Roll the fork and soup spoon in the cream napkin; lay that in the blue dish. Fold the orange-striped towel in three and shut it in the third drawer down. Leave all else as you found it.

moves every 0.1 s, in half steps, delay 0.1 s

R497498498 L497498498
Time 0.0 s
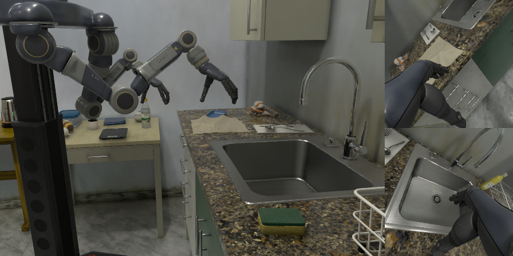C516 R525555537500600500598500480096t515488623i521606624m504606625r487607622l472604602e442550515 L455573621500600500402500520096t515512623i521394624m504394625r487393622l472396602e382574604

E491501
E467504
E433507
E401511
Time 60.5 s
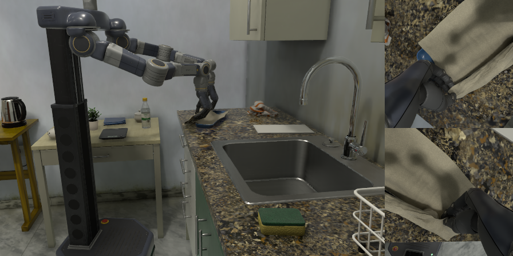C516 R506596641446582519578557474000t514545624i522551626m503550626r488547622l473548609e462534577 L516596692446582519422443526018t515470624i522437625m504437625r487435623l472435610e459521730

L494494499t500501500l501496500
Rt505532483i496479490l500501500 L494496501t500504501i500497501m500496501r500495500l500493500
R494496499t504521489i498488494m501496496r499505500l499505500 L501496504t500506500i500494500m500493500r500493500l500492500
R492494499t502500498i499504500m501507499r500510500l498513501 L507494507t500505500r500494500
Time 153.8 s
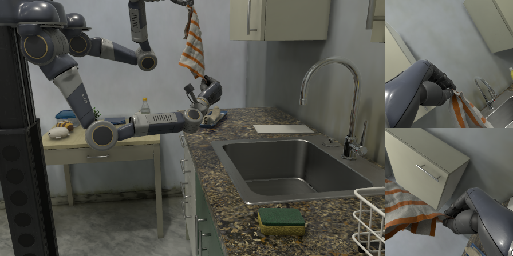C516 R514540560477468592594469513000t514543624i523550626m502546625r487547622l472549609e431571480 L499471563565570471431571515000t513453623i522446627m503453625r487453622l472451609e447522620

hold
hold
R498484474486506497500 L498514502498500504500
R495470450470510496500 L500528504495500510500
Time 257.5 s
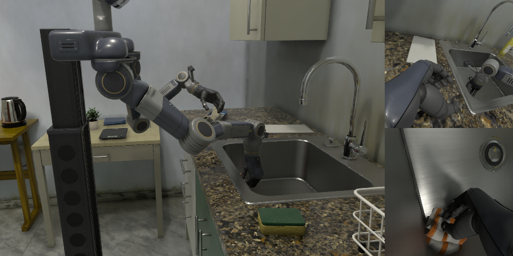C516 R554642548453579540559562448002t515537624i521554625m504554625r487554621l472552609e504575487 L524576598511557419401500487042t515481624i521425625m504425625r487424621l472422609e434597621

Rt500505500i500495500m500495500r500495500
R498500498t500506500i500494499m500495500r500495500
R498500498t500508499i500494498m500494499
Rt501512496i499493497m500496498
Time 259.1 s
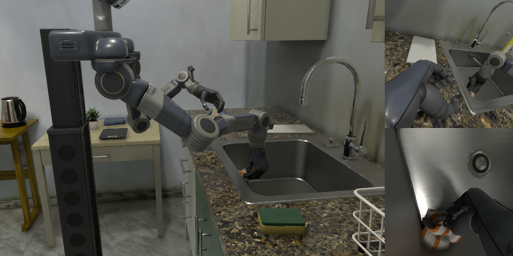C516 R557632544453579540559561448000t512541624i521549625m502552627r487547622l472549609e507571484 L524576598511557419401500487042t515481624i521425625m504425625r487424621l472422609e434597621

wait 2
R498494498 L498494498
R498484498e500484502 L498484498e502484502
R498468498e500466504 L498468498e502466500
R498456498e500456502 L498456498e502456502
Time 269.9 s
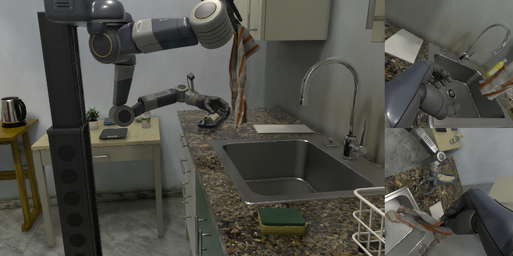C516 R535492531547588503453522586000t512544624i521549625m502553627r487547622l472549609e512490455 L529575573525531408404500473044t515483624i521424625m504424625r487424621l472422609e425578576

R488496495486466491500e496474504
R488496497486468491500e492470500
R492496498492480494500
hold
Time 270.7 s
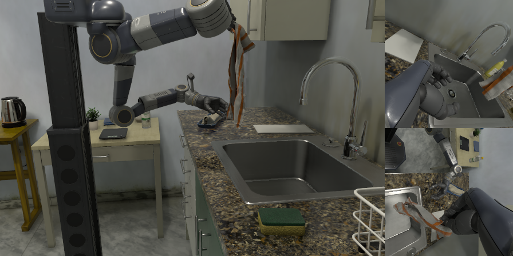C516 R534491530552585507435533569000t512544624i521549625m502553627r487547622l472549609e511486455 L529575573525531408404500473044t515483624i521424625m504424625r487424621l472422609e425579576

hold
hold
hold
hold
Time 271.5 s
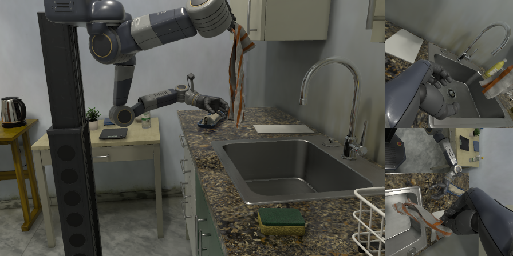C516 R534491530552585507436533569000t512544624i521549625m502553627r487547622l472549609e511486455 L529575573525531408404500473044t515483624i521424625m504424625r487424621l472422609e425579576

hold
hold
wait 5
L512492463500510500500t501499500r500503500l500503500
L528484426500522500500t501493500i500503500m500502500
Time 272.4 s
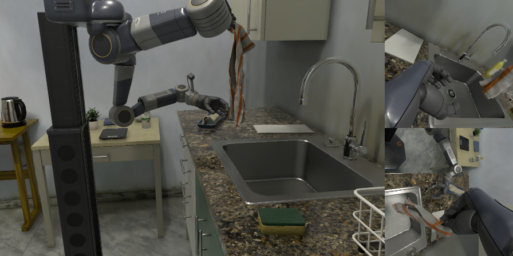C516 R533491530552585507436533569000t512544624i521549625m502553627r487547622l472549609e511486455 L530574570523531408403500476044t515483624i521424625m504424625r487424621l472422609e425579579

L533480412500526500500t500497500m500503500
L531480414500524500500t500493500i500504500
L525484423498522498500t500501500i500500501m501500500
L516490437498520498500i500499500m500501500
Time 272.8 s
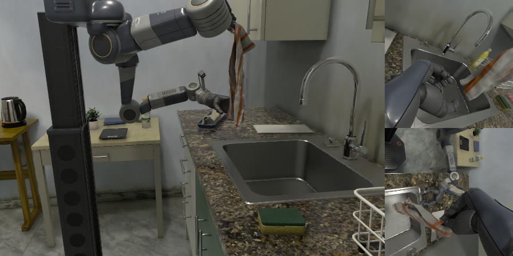C516 R534491530552585507436533569000t512544624i521549625m502553627r487547622l472549609e511486455 L537570552505531405400500495035t515477624i521427626m504426625r487426621l472424609e433578602

L507494450500518500500i500499500
L502496460500518500500
L500498470500522500500
L497500478500528500500m500499500
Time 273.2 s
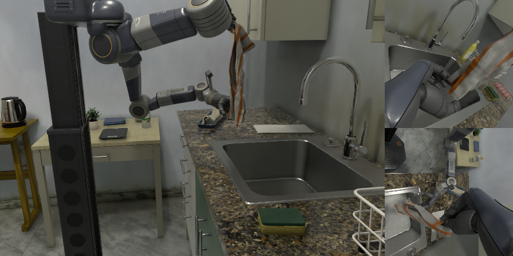C516 R533491530552585507436533569000t512544624i521549625m502553627r487547622l472549609e511486455 L537570542490531406401500511038t515480624i521426626m504427625r487426621l472424609e443575611

L497498482500530500500
L497498486500530500500
L496498492500520500500
Le514490509
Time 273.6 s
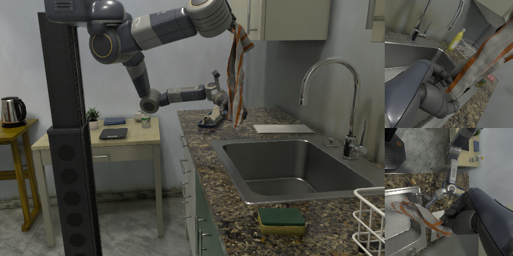C516 R534491530551585507436533569000t512544624i521549625m502553627r487547622l472549609e511486455 L537570540471531410405500531039t515480624i521426626m504426625r487426621l472424609e453570616

hold
L496498500
hold
hold
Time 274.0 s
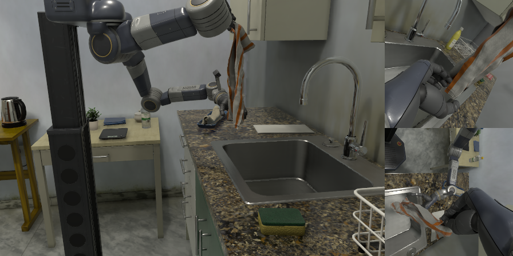C516 R533491530552585507436533569000t512544624i521549625m502553627r487547622l472549609e511485455 L536570540471531410405500531039t515480624i521426626m504426625r487426621l472424609e453570617

hold
hold
hold
hold
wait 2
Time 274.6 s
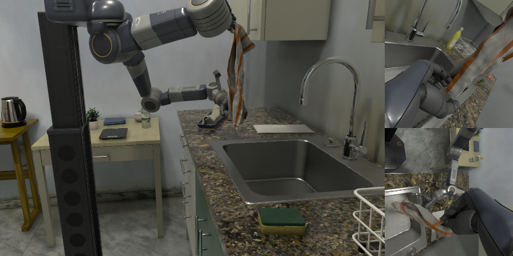C516 R534491530552585507436533569000t512544624i521549625m502553627r487547622l472549609e511485455 L537570539471531410405500531039t515480624i521426626m504426625r487426621l472424609e453570617

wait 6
L492502496486502503500
L488504491473506508500t500497500i500505500m500504500r500504500l501505500
L491504489478514507500t500496500m500505500r500505500
L494502494488522503500i500506500m500505500r500505500l500505500
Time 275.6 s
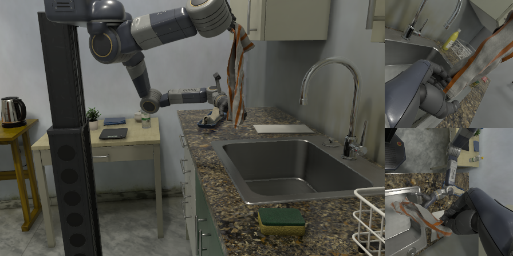C516 R533491530552585507436533569000t512544624i521549625m502553627r487547622l472549609e511485455 L535570538467519408406500534035t515478624i521429626m504428625r487429621l473427609e453571614

L496500498498528500500t500497500i500506500m500505500r500505500l500505500
L498496502506530496500t500497500i500506500m500505500r500505500l500505500
L498496500506526496500t500497500i500506500m500505500r500505500l500505500
L498498500504520498500t500497500i500506500m500505500r500505500l500505500
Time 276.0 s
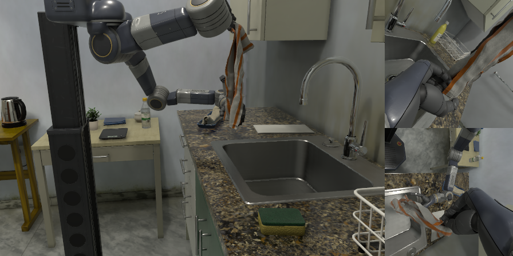C516 R534491530552585507436533569000t512544624i521549625m502553627r487547622l472549609e511485455 L534570538449519416415501553024t515474624i521436626m504435625r487435621l473433609e465565616

L500498498t500496500i500506500m500505500r500505500l500505500
Li500506500m500505500r500505500l500505500
L500498498t500496500i500506500m500505500r500505500l500505500
Lt500496500i500506499m500505500r500505500l500505500
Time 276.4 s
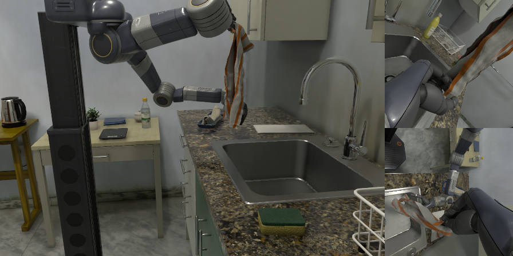C516 R534491530552585507436533569000t512544624i521549625m502553627r487547622l472549609e511485455 L534570538443520420419500558013t516470624i521444626m504441625r487442621l472440609e468563615

L500498498t499496500i500507499m500505500r500505500l500505500
L500500498t499496500i500506499m500505500r500505500l500505500
L500500498t500496500m500505500r500505500l500505500
L500498498t500495500i500503499m500505500r500505500l500505500
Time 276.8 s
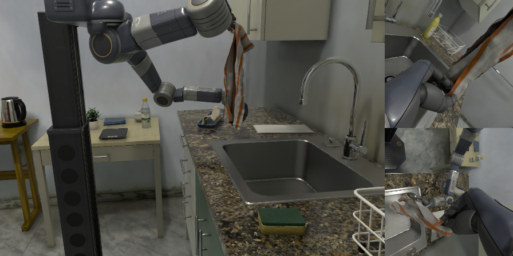C516 R534491530552585507436533569000t512544624i521549625m502553627r487547622l472549609e511485455 L535570538443520420418500558002t515466624i521451625m504448625r487448622l472446609e468563615

L500498498t500494500m500505500r500505500
L500498498t500494500
L500498498t500492499l501501500
L500500498t501490497i499505498m500503498
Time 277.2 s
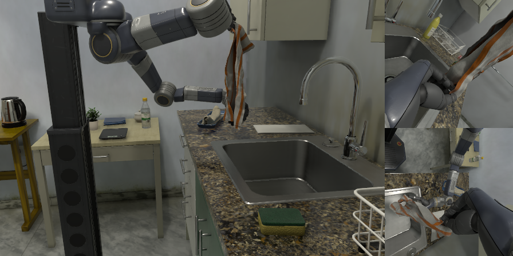C516 R534491530552585507436533569000t512544624i521549625m502553627r487547622l472549609e511485455 L536570537443520420418500558000t515464625i522450626m504452626r487453622l472450609e469563615

L500500498t502477491i498512495m501507496
Lt504466483i497519491m501510494
Lt505464481i497521490m501510494
Lt505465482
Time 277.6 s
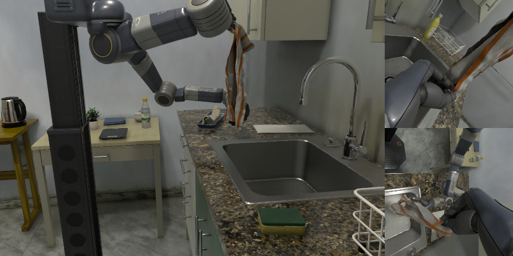C516 R534491530552585507436533569000t512544624i521549625m502553627r487547622l472549609e511485455 L536570537443520420418500558000t515461625i522449626m503454625r487454622l473451609e469562615

hold
hold
hold
hold
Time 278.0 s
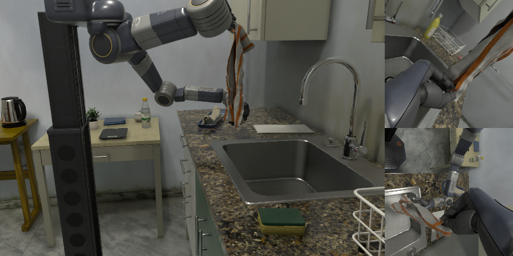C516 R534491530552585507436533569000t512544624i521549625m502553627r487547622l472549609e511485455 L536570537443520420418500558000t515461625i522449626m507453625r487454622l473451609e469562615

hold
R500506492506512508500 L493486522504498494500e495494520
R503512484509524517500 L490472541509494490500
R501514480511530519500 L491468550511492489500
R501514482511530521500 L489470547511494491500
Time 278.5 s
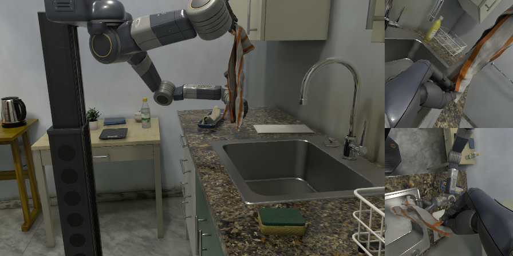C516 R534493528545589505442525578000t512544624i521549625m502553627r487547622l472549609e510489451 L535567543447526419417502555000t515461625i522449626m507453625r487454622l473451609e465562620

R503516480513530521500 L489468547511494491500
R503516480513530519500 L491468548511494489500
R503516480513530519500e488524471 L491470548511494489500
R503516480511530521500e486522471 L489468547511494491500
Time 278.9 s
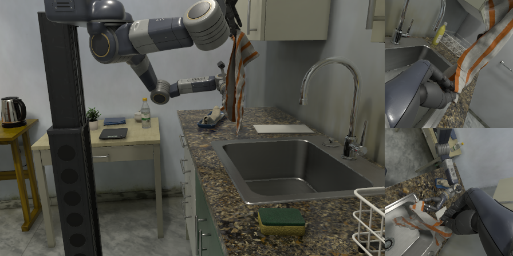C516 R535497524533594505459509591000t512544624i521549625m502553627r487547622l472549609e508495445 L534561553454537419414504551000t515461625i522449626m507453625r487454622l473451609e461561626

R501516482511530521500 L489466545511492491500
R503518482513528519500 L492464542511492491500e488484529
R503520478513528519500 L492460536513492489500
R503522476511530521500 L490458531513490487500
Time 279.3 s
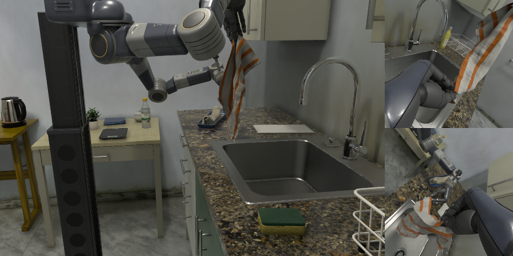C516 R535501520519598508480496598000t512544624i521549625m502553627r487547622l472549609e505502439 L533553563462547420412506546000t515461625i522449626m507453625r487454622l473451609e458559632

R506526474511530521500 L490456527515486487500
R506528474513530519500 L490452525515484487500
R504528472513530519500e474534472 L491450521515484487500
R504528474511530519500e470530470 L493450520515486487500
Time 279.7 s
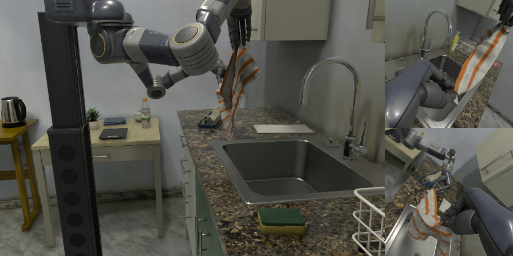C516 R537507514506599514504485599000t512544624i521549625m502553627r487547622l472549609e499510433 L532544569475559423408511537000t515461625i522449626m507453625r487454622l473451609e454556636

R505530476511530521500 L493450518515486487500
R505532478513530521500 L493450518515484487500
R503532480513528519500 L493450514515484487500e500466528
R503532484511528519500 L492450508515484487500
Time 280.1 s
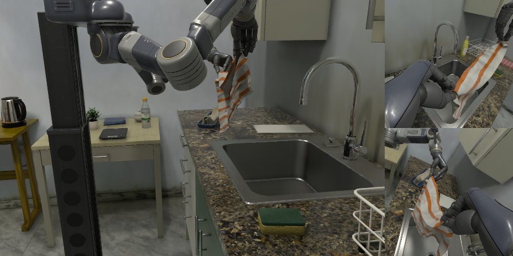C516 R538514510495597523529479593000t512544624i521549625m502553627r487547622l472549609e493518427 L531534573491569428405516528000t515461625i522449626m507453625r487454622l473451609e454550642

R503534488511530521500 L492448500517484489500
R503536490511530519500 L494444494519482489500
R502536492511530519500m503485492 L497440484521480489500
R500538494511530519500e469532490 L497438476521478491500
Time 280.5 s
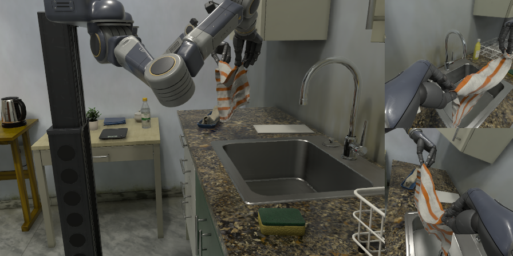C516 R539522508487593533552478583000t512547623i521547624m502554628r487547622l472549609e486526425 L531522573506578438404521518000t515461625i522449626m507453625r487454622l473451609e459539648

R500538498513528519500i498484492e467532490 L498440468522476493500
R500540500513528519500 L498442464522476493500
R500540502511528519500 L498440462523478491500
R498540506511528519500 L498440460521478491500e564384476
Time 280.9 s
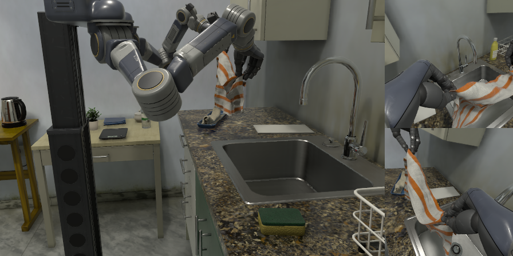C516 R539531508482587545572480567000t512549622i521546624m500554627r487547622l472549609e479534423 L532510567520587455403525505000t515461625i522449626m507453625r487454622l473451609e472517649

R498540506511530519500 L500442460520478493500e558380463
R498540506511530519500 L500442462522478493500e553384453
R498542506511528519500 L498440462523478491500e546388441
R498538506511526519500 L498444464521478491500e542408432
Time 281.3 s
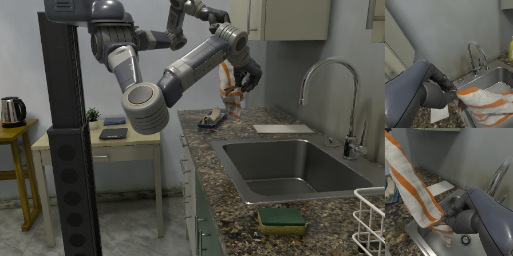C516 R539540510481580557587487547000t512549622i521546624m500554627r487547622l472549609e472541424 L533497559531591474405531494000t515461625i522449626m507454625r487454622l473451609e484491639

R498522504507516510500 L497466478512486495500e527452454
hold
R498500504498500500500
R498498504498500500500 L498500506
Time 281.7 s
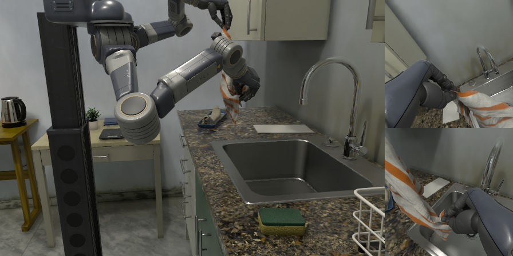C516 R539544510482576562592491538000t512550622i521546624m500554627r487547622l472549609e470544424 L533491555536592484407534488000t515461625i522449626m507454625r487454622l473451609e487484633

hold
hold
hold
hold
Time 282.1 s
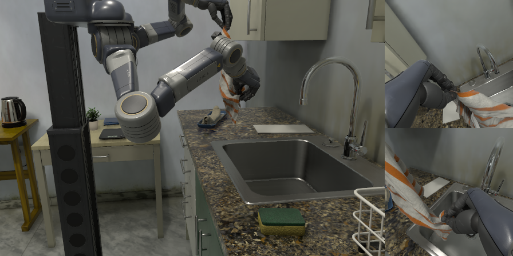C516 R539544510482577562592491538000t512550622i521546624m500554627r487547622l472549609e470543424 L533491555536592484407534488000t515461625i522449626m507454625r487454622l473451609e487484633

hold
hold
hold
hold
